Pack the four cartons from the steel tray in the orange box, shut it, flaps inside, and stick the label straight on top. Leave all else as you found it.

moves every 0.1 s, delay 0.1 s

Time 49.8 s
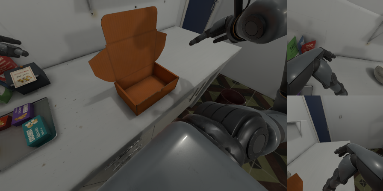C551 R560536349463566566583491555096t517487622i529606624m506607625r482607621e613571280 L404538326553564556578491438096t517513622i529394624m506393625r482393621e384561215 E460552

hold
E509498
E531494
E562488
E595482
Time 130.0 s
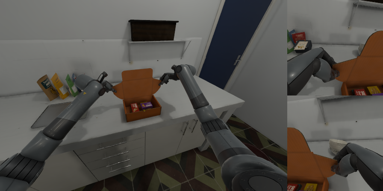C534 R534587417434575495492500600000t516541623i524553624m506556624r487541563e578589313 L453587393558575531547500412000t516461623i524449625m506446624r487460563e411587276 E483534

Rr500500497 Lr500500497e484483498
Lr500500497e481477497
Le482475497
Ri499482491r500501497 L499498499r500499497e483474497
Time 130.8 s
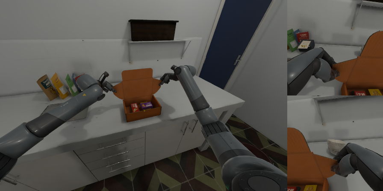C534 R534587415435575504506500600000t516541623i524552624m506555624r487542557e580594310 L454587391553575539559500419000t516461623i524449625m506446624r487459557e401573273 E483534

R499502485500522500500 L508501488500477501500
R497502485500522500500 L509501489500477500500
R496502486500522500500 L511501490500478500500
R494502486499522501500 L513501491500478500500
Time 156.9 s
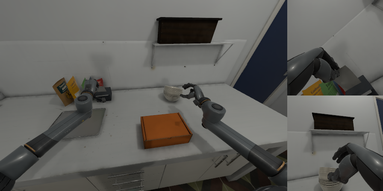C533 R570584385451546574543439566042t517517624i526576624m506576624r487540567e619592254 L421582400484555582510584446000t517462623i524450625m506448624r486458556e398586265 E483534

hold
hold
hold
hold
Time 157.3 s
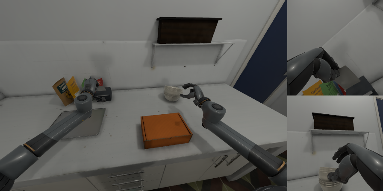C534 R570584385451546574543439566042t517517624i526576624m506576624r487540567e619592254 L421582400484555582510584446000t517462623i524450625m506448624r486458556e398586265 E483534

hold
hold
B497500498
B486500494
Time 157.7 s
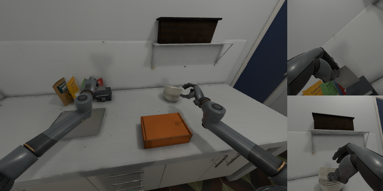C534 R570584385451546574543439566042t517517624i526576624m506576624r487540567e619592254 L421582400484555582510584446000t517462623i524450625m506448624r486458556e398586264 E483534

B472500487
B459501478
L503494494 B449502471
R503498496 B442502470
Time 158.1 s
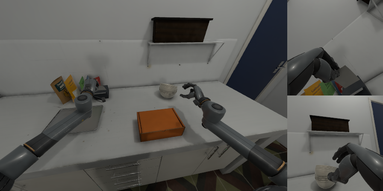C534 R570584385451546574543439566042t517517624i526576624m506576624r487540567e620592254 L421582400484555582510584446000t517462623i524450625m506448624r486458556e398586265 E483534

L502499499 B440502472
B443502474
B450502476
B460501482
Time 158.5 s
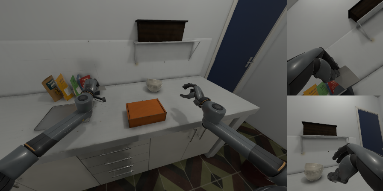C533 R570583385451546574543439566042t517517624i526576624m506576624r487540567e619592255 L421581400484554583510584447000t517462623i524450625m506448624r486458556e398586266 E483534

R499502503 L498502502 B472501489
B487501496
hold
hold
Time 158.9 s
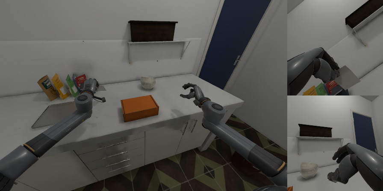C533 R570583385451546574543439566042t517517624i526576624m506576624r487540567e619592255 L421581400484554582510584447000t517462623i524450625m506448624r486458556e398586265 E483534

hold
hold
hold
hold
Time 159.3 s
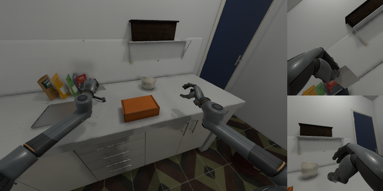C533 R570583385451546574543439566042t517517624i526576624m506576624r487540567e619592254 L421581400484554582510584447000t517462623i524450625m506448624r486458556e398586265 E483534

hold
R517499514500507496500t500503499i500499500m500499500 L521500496500511500500 B500500500
R534498526500513493500t500506499i500496500m500495500 L543497490500522500500
R541500531497515492500t500505500e507478522 L551496488500526500500
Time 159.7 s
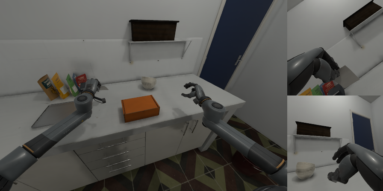C533 R578583391461548578546437562038t517520623i526575624m506574624r487540567e620590258 L431581398497554584501584446000t517462623i524450625m506448624r486458556e397587263 E483534

R541505531494515491500i500496500m500496500e509468525 L551497489501525499500
R539511531490514490500t500501500i500499500m500499500 L550499489501519499500
R536517530487513489500t501511498i500495500m500494499r500500498 L550500489500512500500
R528523528483509490500t500501500i500501500m500499500r500499500 L551500489500504500500t502492498e504492510
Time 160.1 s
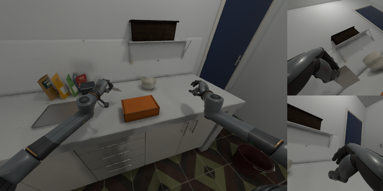C534 R595588404484563576549438561029t517525623i526571624m506570624r487540567e623575269 L453580393521554582487584448000t517462623i524450625m506448624r486458556e400590264 E483534

R519528525479505491500t500508499i500496500m500496499r500500499 L551500490500497500500e507490514
R508530521477499491500t499495501i500500501m500502501r500500501 L550501490501489500500e516495519
R497530517476494491500 L550504490500482500500e529503524
R483529514476487492500i500501500 L550504489500477500500e545510528
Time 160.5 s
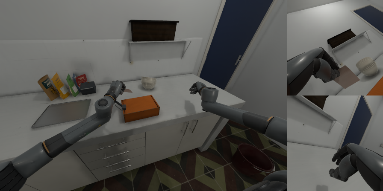C533 R598602413493585552541455579027t517526623i526570625m506569625r487540566e620562283 L475581388509553584495585447000t517462623i524450625m506448624r486458556e407588272 E483534

R470526512477481494500m500501500 L550504489500474501500e559513528
R459520509480476495500 L547506490500474501500e565510525
R451514506482472495500 L540509491500478500500
R448507502486469496500 L526515492500486500500
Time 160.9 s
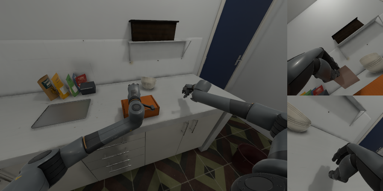C534 R581612416489597520507481598030t516524624i526570625m506570625r487540567e611560296 L493584384479553582513585449000t517462623i524450625m506448624r486458556e432592282 E483534

R445501500490467497500 L512521493500493500500
R445496497493467498500 L504522492499497500500
R446492495495466499500 L502520491497499499500
R448487493498466500500 L502517490495500498500
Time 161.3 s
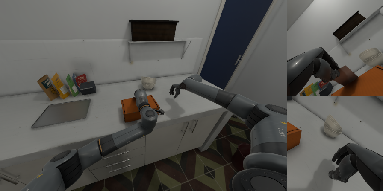C534 R558611415487599502458493591030t516524624i526570625m506570625r487540567e603562306 L497593381474555579517584448000t517462623i524450625m506448624r486458556e438596281 E483534

R450485492500466501500 L503516490493500498500
R451482490502466502500 L503515492490500497500e501505496
R452479489504466502500 L502516494488500496500e501504497
R454477488507467503500 L501515497488500496500
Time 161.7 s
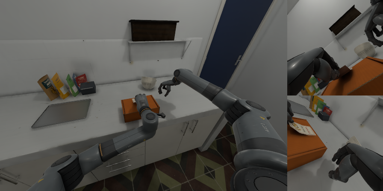C534 R536603410485599497419489558030t516524624i526570625m506570625r487540567e591564315 L498600377476566571521575437000t517462623i524450625m506448624r486458556e439599279 E483534

R456475486508467504500 L500514499489500496500
R458473485509467506500 L500508499493500497500
R459475484509469505500 L500503499497500499500t502491497i499508497m500503499
R461491486505477500500
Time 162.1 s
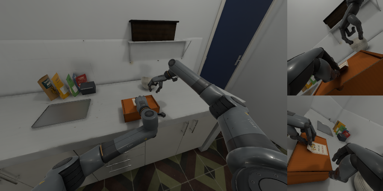C533 R517592404478597501403478511030t516524624i526570625m506570625r487540567e580563321 L498604376479574563524567429000t517462623i524449625m506449624r486458556e440600278 E483534

R462507489502486494500
R463515490500490492500e474498508
R464516489500491492500e474497508
R467516490500492492500
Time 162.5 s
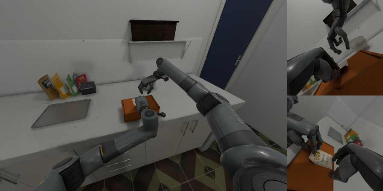C533 R501597398487599499401487493030t516524624i526570625m506570625r487540567e568563325 L498604376479574563523567429000t517463623i524449625m506449624r486458556e440600278 E483534

R472515492501493493500
R481514495501495496500
R491515497500498498500
R497515499
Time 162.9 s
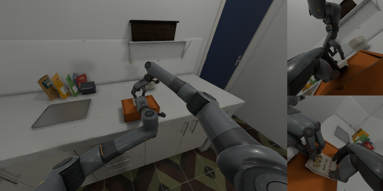C533 R493604396495600499401494485030t516524624i526570625m506570625r487540567e561564326 L498604376479574563523567429000t517463623i524449625m506449624r486458556e440600278 E483534

R500514500
R500509501500500500500
hold
hold
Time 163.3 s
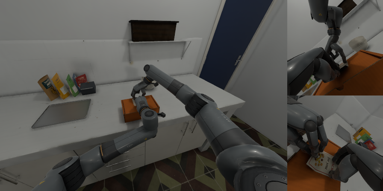C533 R492606396495600499401495485030t517524624i526570625m506570625r487540567e560565326 L498604377479574564523567429000t517463623i524449625m506449624r486458556e440600279 E483534

R502499494
R504495488
R506495484
R506499482
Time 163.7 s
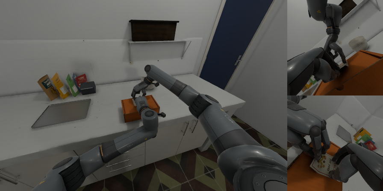C533 R494605391495600500401495485030t516523624i526570625m506570625r487540567e567567324 L498604376479574563523567429000t517463623i524449625m506449624r486458556e440600278 E483534

R503506487
R501510494e508501498
R500508499e502499500
Rt501500500
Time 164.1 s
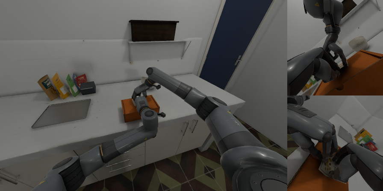C533 R495606388495600500401495485030t516524623i526570625m506570625r487540567e572567323 L498604377479574564523567429000t517463623i524449625m506449624r486458556e440600279 E483534

hold
hold
Lt501495499i500504499m500501500
Lt501500500i500501500m500501500
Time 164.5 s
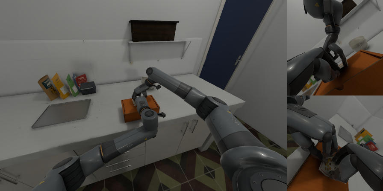C533 R495607388495600500401495485030t516524623i526570625m506570625r487540567e572567324 L498604376479574564523567429000t517463623i524449625m506449624r486458556e440600279 E483534

Rt502500501 L500500501t500501500i500499500m500499500
Lt500502500i500496501m500498500
Lt500502500i500496501m500497500
Lt500502499i501493501m500496500
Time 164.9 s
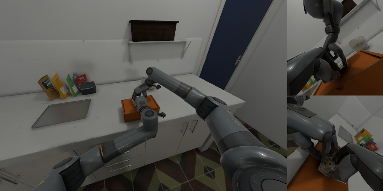C533 R495606388495600500401495485030t516524624i526570625m506570625r487540567e572567323 L498604377479574563523567429001t517465624i524449625m506447624r486458556e440600279 E483534

Lt500506500i501491500m500493500r500501504
Lt500506500m500493500r500502506
Lt500506500i501491500r500503507
Li500496499r500501506
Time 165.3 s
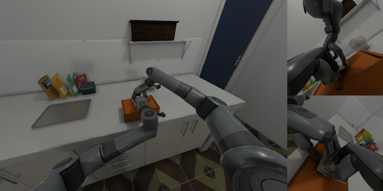C533 R495606388495600500401495485030t517524624i526570625m506570625r487540567e572567323 L498604377479574563523567429013t517470623i525440625m506440624r487460562e440600279 E483534

Rt502500500 Lr500500504
Lt499503500r500499503
L501499498
Lr500500501
L502499497t499503501
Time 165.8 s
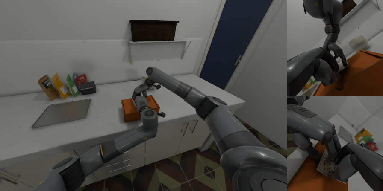C533 R495606388495600500401495485030t517524624i526570625m506570625r487540567e572567323 L498604376479574563524567429016t517471623i525439624m506439624r487460566e440600278 E483534

Lt499502501
Rt501499500 L501500498t500499500
L500501498t500498500
L500501498
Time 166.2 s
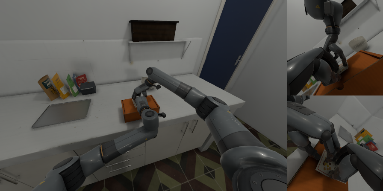C533 R495606388495600500401495485030t517524624i526570625m506570625r487540567e572567323 L499604375479574563523567429017t517472624i525439624m506439624r487460567e440601278 E483534

L500500499t500497500
L500500499t500496500
L500501499
L500501499
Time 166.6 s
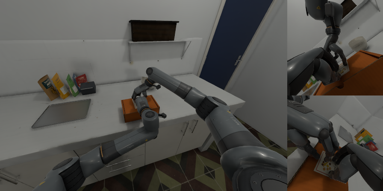C533 R495607388495600500401495485030t517523623i526570625m506570625r487540567e572567323 L499604374479574563523567429013t517469624i525439624m506439624r487460567e440601278 E483534

L501500498
L501500498
hold
L500501499
